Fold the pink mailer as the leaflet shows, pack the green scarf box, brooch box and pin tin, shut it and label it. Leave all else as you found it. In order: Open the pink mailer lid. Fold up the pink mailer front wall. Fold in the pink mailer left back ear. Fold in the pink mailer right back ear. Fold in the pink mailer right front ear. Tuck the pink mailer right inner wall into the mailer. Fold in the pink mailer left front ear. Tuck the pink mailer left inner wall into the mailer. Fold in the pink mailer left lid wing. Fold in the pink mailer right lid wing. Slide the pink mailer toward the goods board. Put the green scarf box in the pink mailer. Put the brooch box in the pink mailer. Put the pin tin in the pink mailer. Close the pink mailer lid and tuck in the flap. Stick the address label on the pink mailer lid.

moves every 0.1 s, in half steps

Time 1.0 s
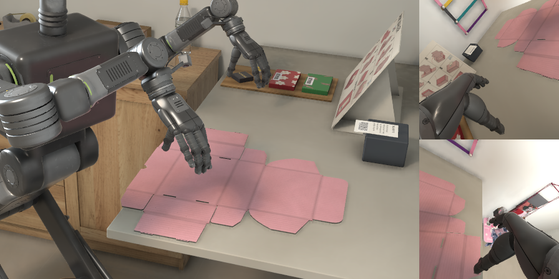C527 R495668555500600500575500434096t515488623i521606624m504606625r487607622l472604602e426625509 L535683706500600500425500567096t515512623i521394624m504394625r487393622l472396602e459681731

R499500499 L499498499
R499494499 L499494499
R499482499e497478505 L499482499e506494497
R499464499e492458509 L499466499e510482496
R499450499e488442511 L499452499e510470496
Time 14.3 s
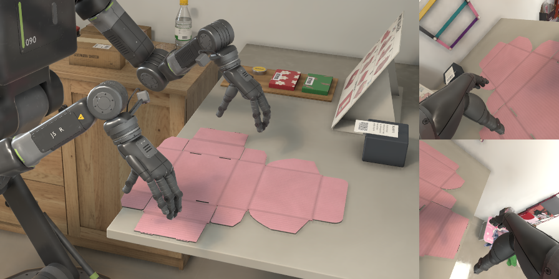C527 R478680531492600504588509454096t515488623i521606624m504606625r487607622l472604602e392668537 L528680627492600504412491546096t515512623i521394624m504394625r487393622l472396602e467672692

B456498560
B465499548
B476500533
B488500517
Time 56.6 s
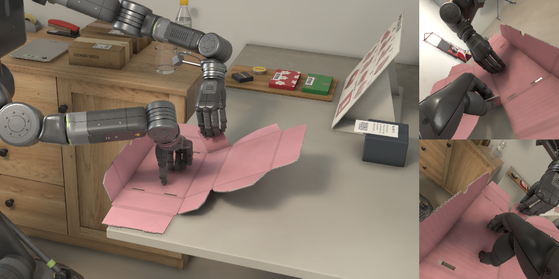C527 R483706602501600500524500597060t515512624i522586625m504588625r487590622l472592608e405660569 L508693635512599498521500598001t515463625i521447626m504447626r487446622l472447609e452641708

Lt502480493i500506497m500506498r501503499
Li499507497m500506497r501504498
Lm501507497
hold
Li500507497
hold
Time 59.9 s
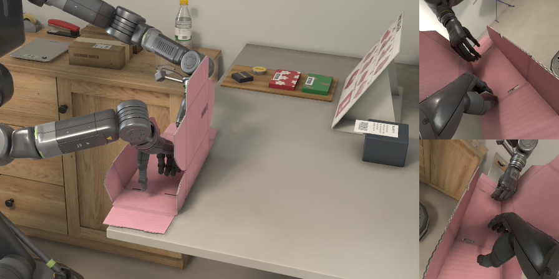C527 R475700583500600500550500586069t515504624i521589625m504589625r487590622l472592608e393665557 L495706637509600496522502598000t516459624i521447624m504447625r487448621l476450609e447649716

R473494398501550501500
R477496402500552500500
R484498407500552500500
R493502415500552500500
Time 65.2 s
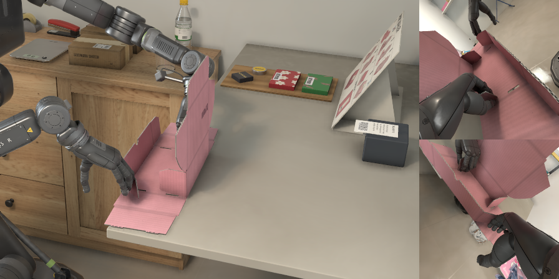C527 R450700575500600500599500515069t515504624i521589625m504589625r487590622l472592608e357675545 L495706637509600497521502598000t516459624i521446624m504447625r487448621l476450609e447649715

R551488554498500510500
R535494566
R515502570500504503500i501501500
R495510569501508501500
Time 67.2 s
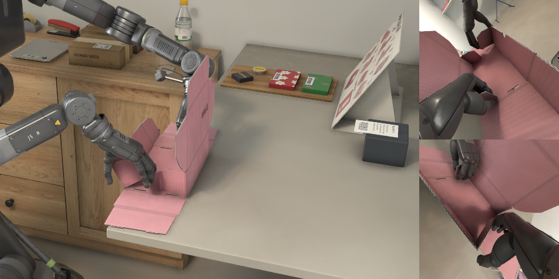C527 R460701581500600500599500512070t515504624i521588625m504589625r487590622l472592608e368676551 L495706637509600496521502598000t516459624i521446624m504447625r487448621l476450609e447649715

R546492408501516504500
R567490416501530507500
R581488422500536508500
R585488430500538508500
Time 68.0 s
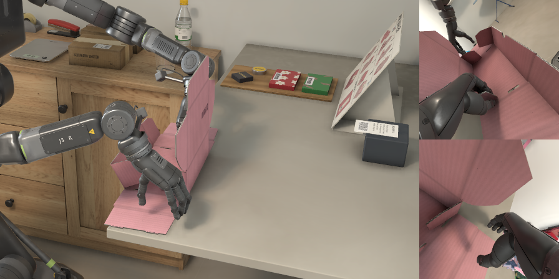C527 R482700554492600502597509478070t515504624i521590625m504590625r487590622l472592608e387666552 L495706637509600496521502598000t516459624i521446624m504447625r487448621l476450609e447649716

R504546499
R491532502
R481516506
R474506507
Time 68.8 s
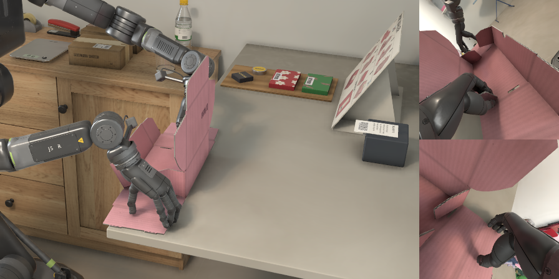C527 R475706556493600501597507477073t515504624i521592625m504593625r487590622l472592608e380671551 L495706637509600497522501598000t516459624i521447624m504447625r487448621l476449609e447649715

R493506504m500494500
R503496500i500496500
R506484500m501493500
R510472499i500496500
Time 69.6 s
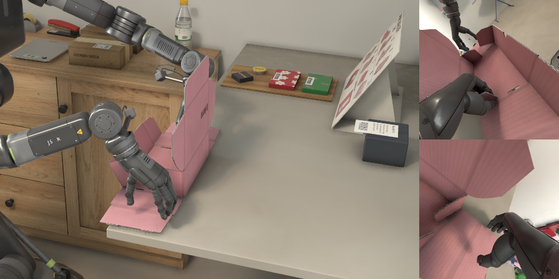C527 R475700556492600502597508477068t515504624i521588626m504585625r487590622l472592608e381669550 L495706637509600497522501598000t515460624i521447624m504448625r487448621l475449609e447649715

Rm500504500
hold
Rm500502500
hold
R507504499
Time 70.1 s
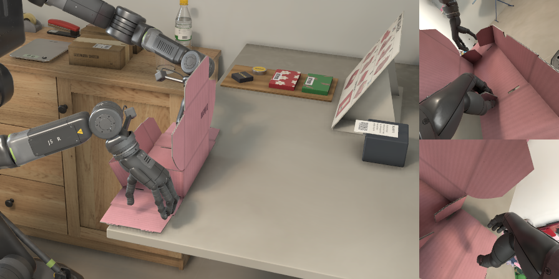C527 R475700556492600502597508477070t515504624i521589625m504589625r487590622l472592608e381669550 L495706637509600497522501598000t515460624i521447624m504448625r487448621l475449609e447649715

hold
hold
hold
R480506502500496494500t500498500i500503500m500502500r500502500l500502499
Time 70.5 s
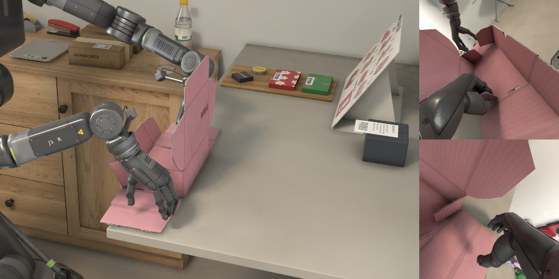C527 R475700556492600502597508477070t515504624i521589625m504589625r487590622l472592608e381669550 L495706637509600497522501598000t515460624i521447624m504448625r487448621l476449609e447649715

R453510504499490490500t500493500i500508500m500508500r500508500l500506497
R432514505499486487500t500487500i500510501m500513500r500511500l500510495
R428514503499486484500t500486499i500513499m500515500r500512500l500511495
R428516503499486484500m500510500r500508500
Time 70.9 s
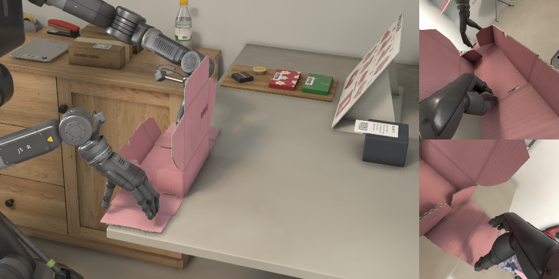C527 R462702557502600501599498486096t515490624i521603625m504604625r487602622l472603603e366674546 L495706637509600497522501598000t515460624i521447624m504448625r487448621l475449609e447649715

R430514503499486484500r500506500
R432514505499486487500i500502499
R432514505499486487500
R429516505499486487500
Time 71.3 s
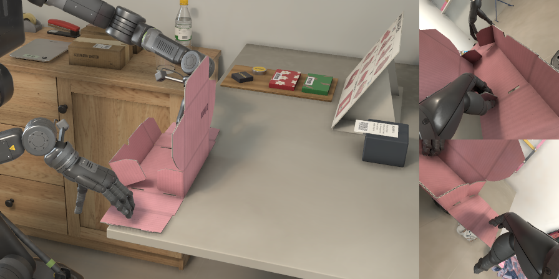C527 R448705557512599501599488495096t515488623i521602625m504606625r487607622l472604602e346674542 L495706637509600497522501598000t515460624i521447624m504448625r487448621l475449609e447649715

R429516505499486484500
R429516505499486484500
R432516505498486486500
R443526505498488489500
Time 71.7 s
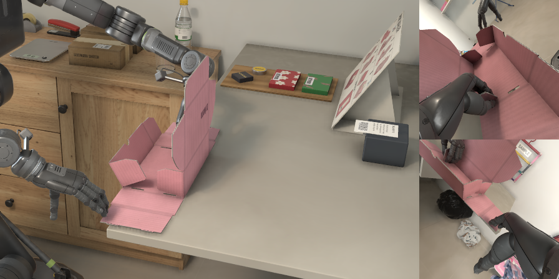C527 R434707558523597501597477505096t515488623i521601626m504606625r487607622l472604602e326668539 L495706637509600497522501598000t515460624i521447624m504448625r487448621l475449609e447649715

R456538505500490492500
R479552503500494494500
R499558501
R508560503
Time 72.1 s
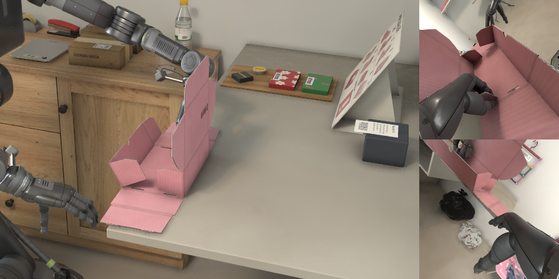C527 R429716559527596502596473508096t515488623i521601626m504606625r487607622l472604602e318667540 L495706637509600497522501598000t515460624i521447624m504448625r487448621l475449609e447649715

R511560503
R510560505
R508556503
R507534502
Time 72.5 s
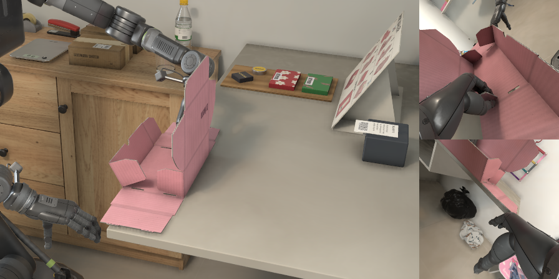C527 R430727560526596502596474508096t515488623i521601626m504606625r487607622l472604602e320670544 L495706637509600497522501598000t515460624i521447624m504448625r487448621l475449609e447649715

hold
hold
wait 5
R527496494501500501500
R546488491503498500500
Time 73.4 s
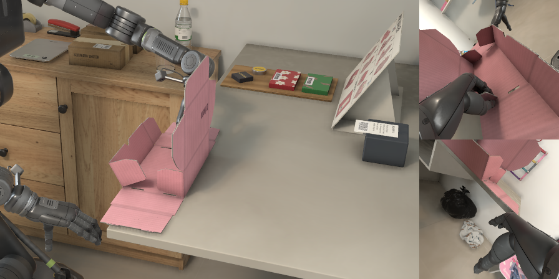C527 R431729559526596503596474508096t515488623i521601626m504606625r487607622l472604602e322671544 L495706637509600497522501598000t515460624i521447624m504448625r487448621l475449609e447649715

R546464491510496496500
R530442497519496494500
R519426507523498490500
R516424515525502489500
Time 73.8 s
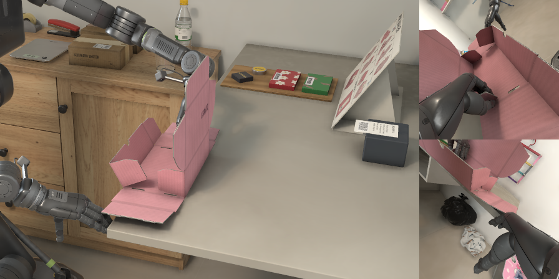C527 R437721559529595511595470508096t515488623i521601626m504606625r487607622l472604602e326666537 L495706637509600497522501598000t515460624i521447624m504448625r487448621l475449609e447649715

R519426524522504488500
R522430531519506488500
R526432538518510487500r500503499
R526438544515516487500
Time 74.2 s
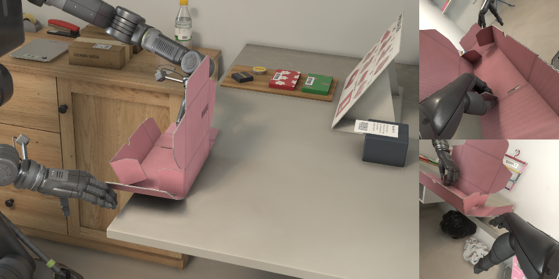C527 R441705565538589524592461498096t515488623i521601626m504606626r487607622l472604602e325667538 L495706637509600497521501598000t515460624i521447624m504448625r487448621l475450609e447649715

R528442550511522488500
R530448554505526488500
R532452554499530490500i501506498
R534458556495536491500i501507498
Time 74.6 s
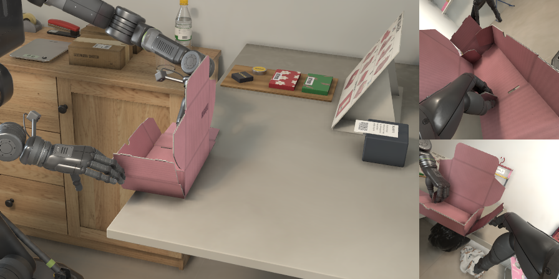C527 R445695574548585522588455484096t515488623i520600626m504606625r487607622l472604602e326682559 L495706637509600497521501598000t515460624i521447624m504448625r487448621l475449609e447649715

R534464553490538495500i501508497e541558662
R534472553489538499500i501507497e546538647
R542474553489536502500i503506498e557522612
R549472555489530502500i504507498e569512578
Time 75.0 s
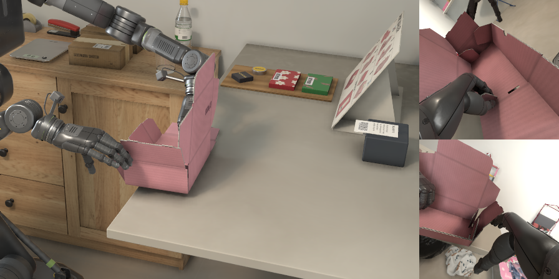C527 R450689581553584504580452464096t515488623i516604624m504607625r488607622l472604602e335691587 L496705636509600496521502598000t515460625i521448624m504448625r487448621l475450609e447648715

R558480547490516507500e575506524
R565492533492502509500i509503499e578502479
R568500519494492511500i510501500e575496443
R561508505492488512500t501502501i509499501e566492430
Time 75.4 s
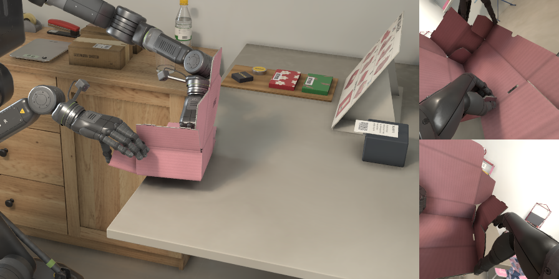C527 R461685586551586495575452455096t514487623i516609623m503607625r488607622l472604602e348691588 L497705637508600497520502598000t515463625i521450623m504452624r487449621l472450609e447648714

R551510508488478513500i509500501e558484418
R539512516485474513500i509501500e547480415
R527512519487478512500i510500500
hold
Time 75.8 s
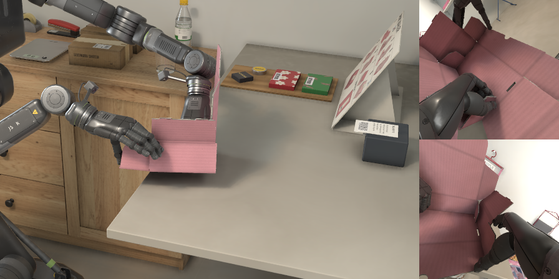C527 R467685585548587495581453465096t515490624i517608623m504607625r488607622l472604602e356688574 L497705637509600496520502598000t517464626i520450622m505453623r487449621l472450609e447648715

Rt500498499i511498501
R509512519495492507500t500497499i511497502
Ri511496502
Ri510495502
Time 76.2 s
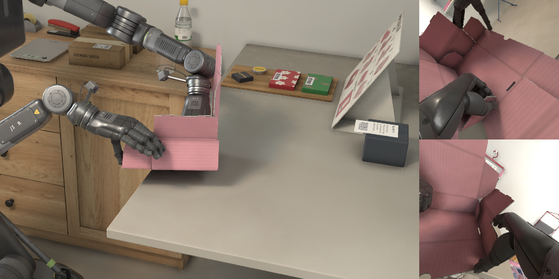C527 R467685586548588495582453466096t515488623i521608623m504607625r488607622l472604602e357688574 L497705637509600496519503598000t517465626i520450622m505453623r487449621l472450609e447648715

hold
Ri508496501
hold
Ri507497501
Ri506498500
Ri506497501
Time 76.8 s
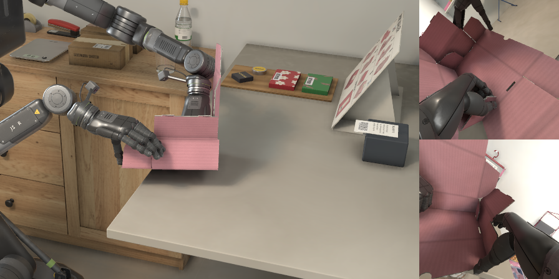C527 R467685586547588495582454466096t515487623i523604624m504607625r488607622l472604602e357688573 L497705637509600495519503598000t517465626i520450622m505453623r487449621l472450609e447648715

Ri505496501
R508510515t500501500i505496501
R506512513i504495501
R507524507503492506500i504495501
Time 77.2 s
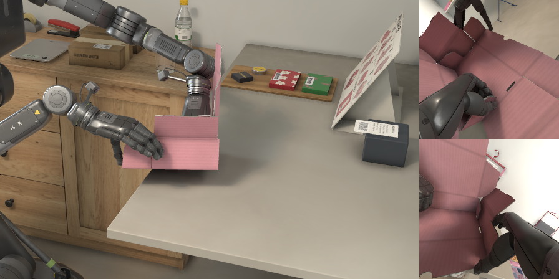C527 R467686586547588495582454466096t515487623i522601625m504607625r488607622l472604602e357688573 L497705637509600495519503598000t517465626i520450622m505453623r487449621l472450609e447648715

R506536497510494505500t500501500i504496501
R506544492517494504500t500502501i504495502
R505548490518494502500i503494502
R505548490518494505500t501503501i503492502
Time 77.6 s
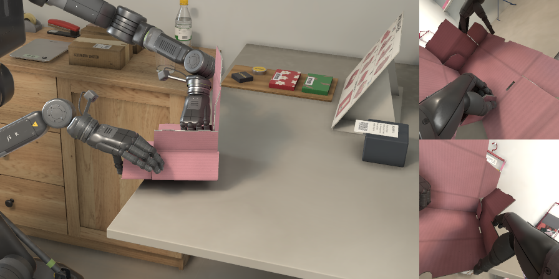C527 R468693583547588507583459462096t515487623i522600626m504607625r488607622l472604602e354688571 L497705637508600497520501598000t517463625i520449623m505453623r487449621l472450609e447648715

R503548492518496505500
R500548492518496502500
R501548489517496501500t500503500i502494501
R495538483513496502500
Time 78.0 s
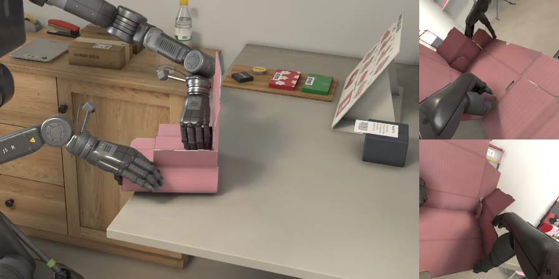C527 R467699581546587517583464458096t516488623i522598626m504607625r488607622l472604602e350688569 L497705638508600498520500598000t516462625i521447624m504452624r487449621l472450609e448648715

R491524475507496502500
R485512468t499502500i501496501
R479506465t498502500i500497501
R472500463499498501500t498501500
